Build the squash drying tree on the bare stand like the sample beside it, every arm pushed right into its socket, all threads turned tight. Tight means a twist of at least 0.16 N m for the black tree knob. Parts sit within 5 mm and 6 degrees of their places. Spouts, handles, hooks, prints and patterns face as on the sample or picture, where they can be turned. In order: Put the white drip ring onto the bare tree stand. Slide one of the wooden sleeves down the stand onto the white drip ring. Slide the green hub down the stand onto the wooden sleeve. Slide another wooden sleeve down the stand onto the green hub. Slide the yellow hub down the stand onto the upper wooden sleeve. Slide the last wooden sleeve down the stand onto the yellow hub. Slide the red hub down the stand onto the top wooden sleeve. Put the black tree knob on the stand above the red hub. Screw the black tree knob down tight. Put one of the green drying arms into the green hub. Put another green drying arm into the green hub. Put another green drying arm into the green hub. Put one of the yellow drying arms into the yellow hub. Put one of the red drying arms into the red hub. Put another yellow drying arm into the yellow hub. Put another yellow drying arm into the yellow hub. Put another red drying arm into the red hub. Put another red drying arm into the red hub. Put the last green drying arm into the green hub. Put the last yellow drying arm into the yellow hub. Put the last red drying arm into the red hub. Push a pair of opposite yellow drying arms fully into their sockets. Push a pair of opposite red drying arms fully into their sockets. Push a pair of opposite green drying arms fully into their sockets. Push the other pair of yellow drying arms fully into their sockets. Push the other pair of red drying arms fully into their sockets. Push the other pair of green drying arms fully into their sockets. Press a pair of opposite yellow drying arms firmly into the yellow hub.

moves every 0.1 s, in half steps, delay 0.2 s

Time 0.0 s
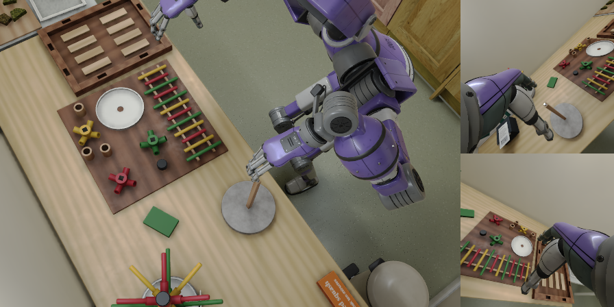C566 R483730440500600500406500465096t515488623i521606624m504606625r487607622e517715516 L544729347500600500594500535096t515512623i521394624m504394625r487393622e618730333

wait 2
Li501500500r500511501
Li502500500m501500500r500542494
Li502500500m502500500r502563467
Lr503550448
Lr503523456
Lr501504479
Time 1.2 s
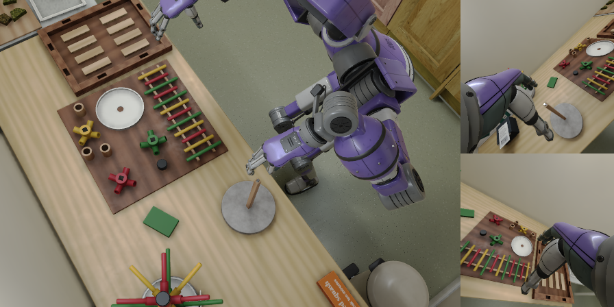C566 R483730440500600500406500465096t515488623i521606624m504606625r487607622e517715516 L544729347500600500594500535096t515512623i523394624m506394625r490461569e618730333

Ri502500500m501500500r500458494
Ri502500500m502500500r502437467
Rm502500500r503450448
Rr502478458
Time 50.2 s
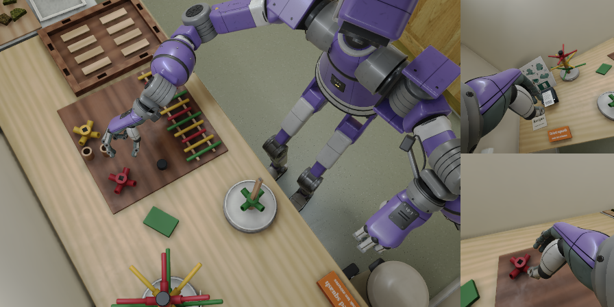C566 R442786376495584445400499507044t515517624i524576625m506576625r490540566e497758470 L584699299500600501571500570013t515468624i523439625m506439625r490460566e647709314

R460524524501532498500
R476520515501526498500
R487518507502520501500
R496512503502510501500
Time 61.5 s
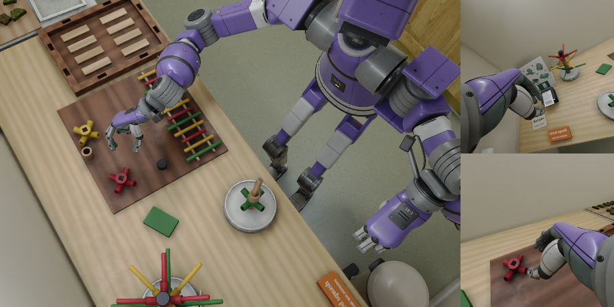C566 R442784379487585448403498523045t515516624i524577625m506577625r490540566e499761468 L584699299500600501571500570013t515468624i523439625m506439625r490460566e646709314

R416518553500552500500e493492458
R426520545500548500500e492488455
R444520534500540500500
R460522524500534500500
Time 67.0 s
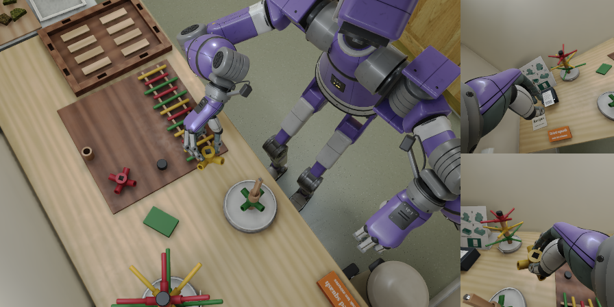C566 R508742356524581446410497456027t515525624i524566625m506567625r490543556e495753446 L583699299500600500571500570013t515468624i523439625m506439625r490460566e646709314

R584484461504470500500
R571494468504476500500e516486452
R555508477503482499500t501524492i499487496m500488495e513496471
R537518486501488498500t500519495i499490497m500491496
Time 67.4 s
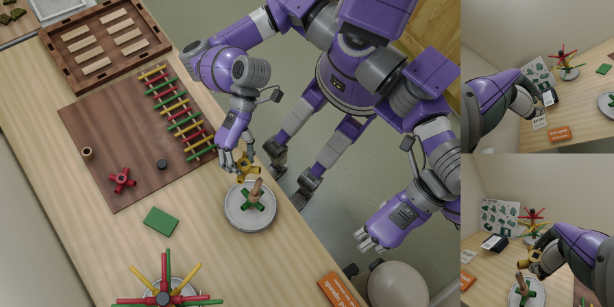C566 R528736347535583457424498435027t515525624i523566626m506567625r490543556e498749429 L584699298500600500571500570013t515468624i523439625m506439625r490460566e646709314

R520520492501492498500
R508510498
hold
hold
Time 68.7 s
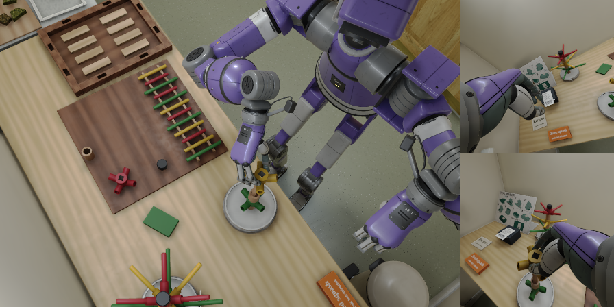C566 R537742343539585464434498425027t514524624i523566625m506567625r490543556e501751426 L583699299500600501571500570013t515468624i523439625m506439625r490460566e647709314

R500524500
R500542500500498500500
R500562500500496500500
R498578499500494500500
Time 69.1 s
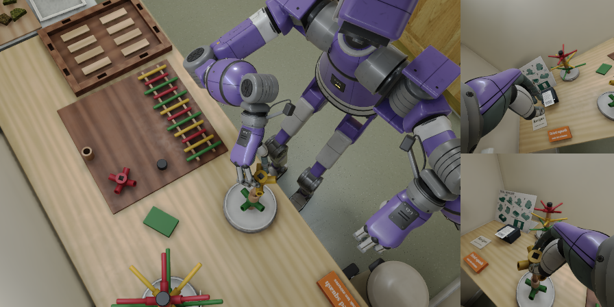C566 R537746343539585464434498425027t514524624i523566625m506567625r490543556e501754428 L584699298500600501571500570013t515468624i523439625m506439625r490460566e647709314

R500578500500494500500t502520494m500491497
R498570499
R498554499500498500500
R500540500500498500500e502512522
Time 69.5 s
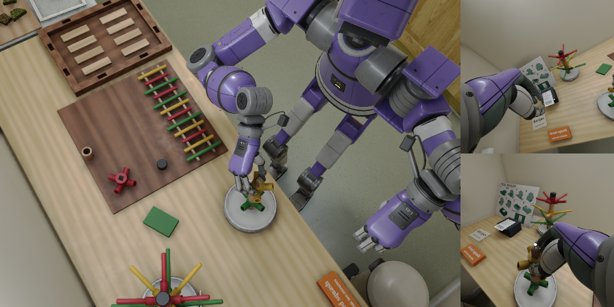C566 R537761343540585465437498422027t514524624i523566625m506567625r490543556e503762435 L584699299500600501571500570013t515468624i523439625m506439625r490460566e647709314

R500522500e498502512
Re498502504
hold
hold
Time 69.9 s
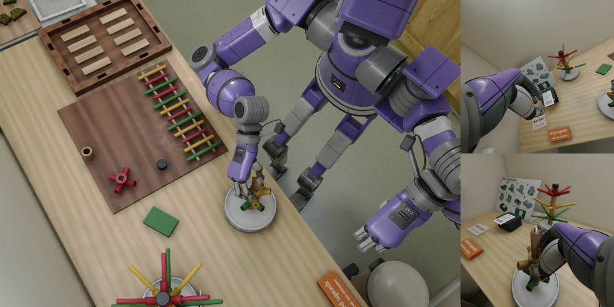C566 R537770343541585466438498421027t515524624i523566625m506566625r490543556e504766440 L584699299500600500571500570013t515468624i523439625m506439625r490460566e647709314

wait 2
Rt501511498i500495499m500496499
Rt500499500i500499500m500499500
Ri500501500m500501500
Rt500499500i500502500m500502500
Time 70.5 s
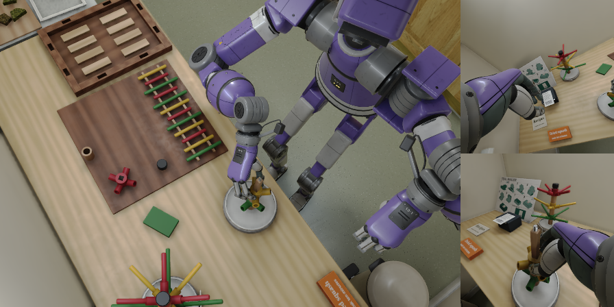C566 R537770343541585466438498422027t515524624i524566625m506567625r490543556e504766439 L584699299500600501571500570013t515468624i523439625m506439625r490460566e646709314

R500500500t500499500i500503500m500503500
Rt500498500i500503500m500503500
Rt500494500i500508500m500507500r500499504
Rt500496500r500498506
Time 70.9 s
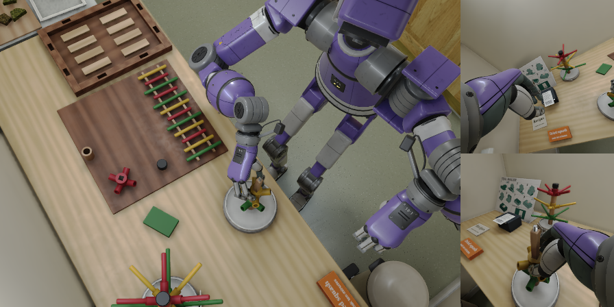C566 R537770343541585466438498422032t515521625i524568625m506569625r490543556e504766439 L583699298500600501571500570013t515468624i523439625m506439625r490460566e646709314

Rr500498508
Rm500502500
R496486503r500500504
R493464505r500500502
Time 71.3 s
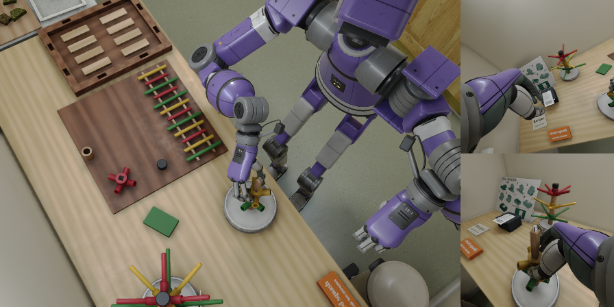C566 R537770343541585466438498422044t515517625i524576626m506575625r490541562e504766439 L583699298500600501571500570013t515468624i523439625m506439625r490460566e646709314

R473458517499506502500
R440470532496518503500t500501500
R408494542495530504500
R392518542494536503500
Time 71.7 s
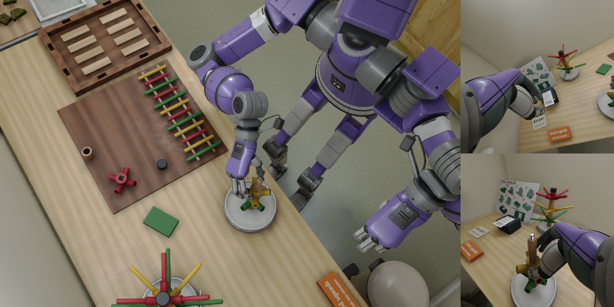C566 R535764344540585465437498422045t515517624i524576626m506576625r490540565e502763439 L584699298500600501571500570013t515468624i523439625m506439625r490460566e646709314

R385530541494538503500
R382536539495540502500e498504576
R382534535496542500500e500500564
R378534535496544500500
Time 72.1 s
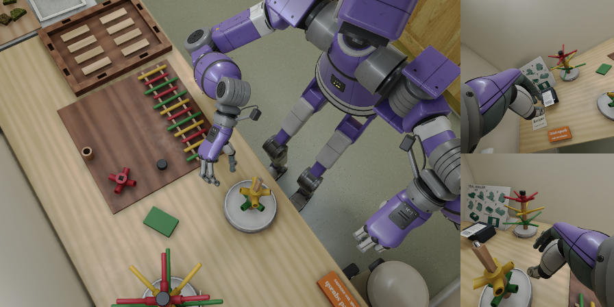C566 R513766353528584453420493440044t515517625i524576626m506576625r490540565e500764454 L583699299500600501571500570013t515468624i523439625m506439625r490460566e646709314

R380534534496542500500
R378534533496542498500
R379530531496540498500
R380528529496540498500e498498504
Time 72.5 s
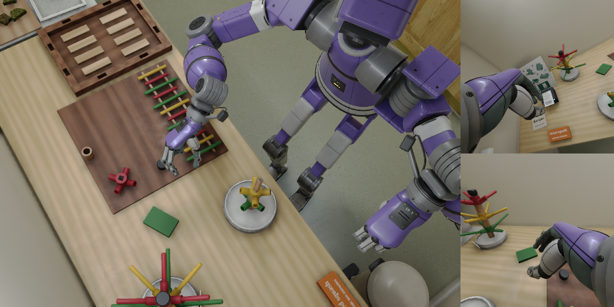C566 R487773360512582444406492467044t515517625i524576626m506576625r490540565e501764466 L584699299500600501571500570013t515468624i523439625m506439625r490460566e647709314

R380528529499540497500e497496494
R379526531500540496500e495496484
R378526533500540496500e495496475
R381528532502538496500e494494468
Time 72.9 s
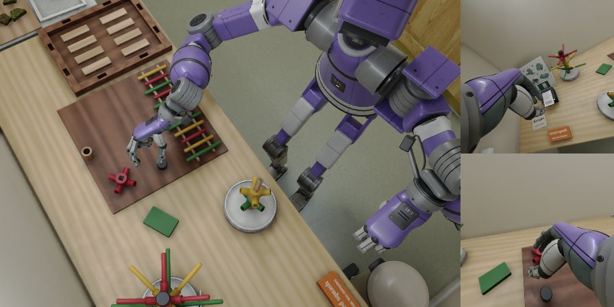C566 R461780367498581441400494496044t515517625i524576626m506576625r490540565e501764467 L584699299500600501571500570013t515468624i523439625m506439625r490460566e647709314

R386526532502536496500e491490461
R395526532503534495500
R411524527505528496500
R427522522504522497500
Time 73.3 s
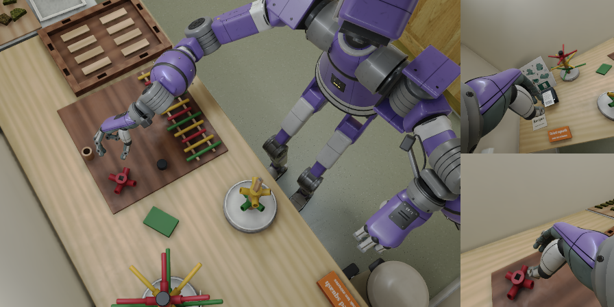C566 R434785374485582444403498524044t515517625i524576626m506576625r490540565e499763461 L584699299500600500571500570013t515468624i523439625m506439625r490460566e647709314

R442522519503518499500
R459522514503514499500
R477516508503508499500
R490508502
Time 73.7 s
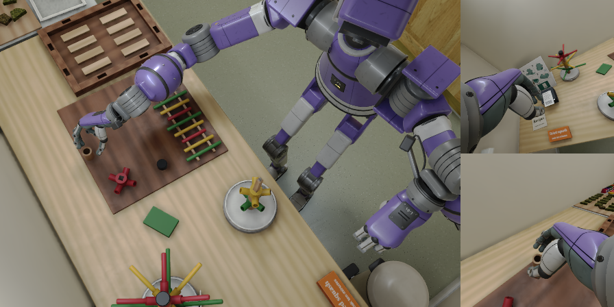C566 R418791380478583449408500540044t515517625i524576626m506576625r490540565e498760454 L583699298500600500571500570013t515468624i523439625m506439625r490460566e647709314

hold
hold
hold
hold
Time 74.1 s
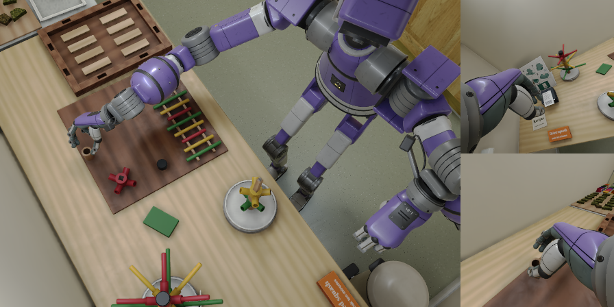C566 R414793381476584451410500543044t515517625i524576626m506576625r490540565e498760451 L584699299500600501571500570013t515468624i523439625m506439625r490460566e647709314

R503520499498500499500
R503540499
R503548499
R500540500
R500522500
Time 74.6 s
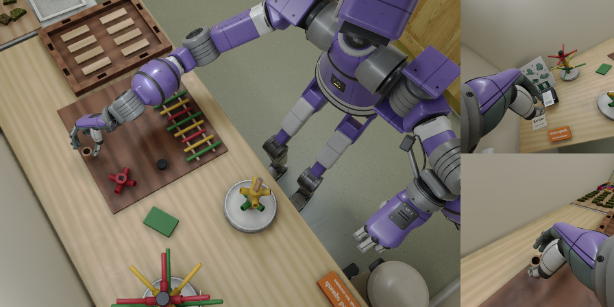C566 R415797381477584451410500543044t515517625i524576626m506576625r490540565e499761451 L584699299500600501571500570013t515468624i523439625m506439625r490460566e647709314

R500508500
hold
hold
Rt500505500i500495500m500495500
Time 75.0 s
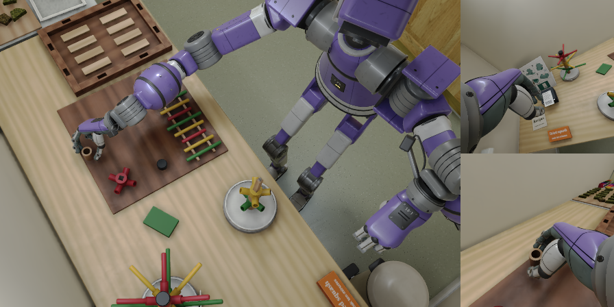C566 R415802381477584451410500543044t515517625i524576626m506576625r490540565e500763450 L584699299500600501571500570013t515468624i523439625m506439625r490460566e647709314

hold
Rt500505500i500495500m500495500
Rt500505500i500494500m500495500
Rt500505500i500495500m500495500
Rt500505500i500494500m500495500
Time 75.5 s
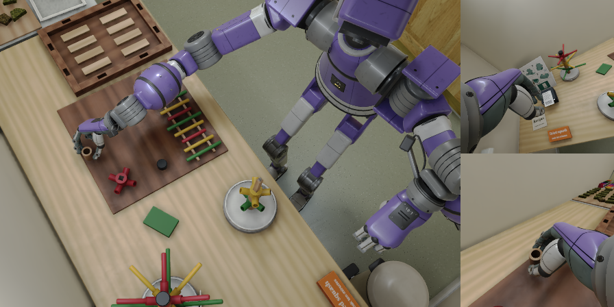C566 R415802381477584451410500543034t515522625i524571626m506572625r490540565e500763450 L583699298500600501571500570013t515468624i523439625m506439625r490460566e647709314

Rt500505500i500494500m500495500
Rt500500499i500497500m500500499
Rt501511497i499496498m500496498
Rt502522493i498492497m499491496r500500497
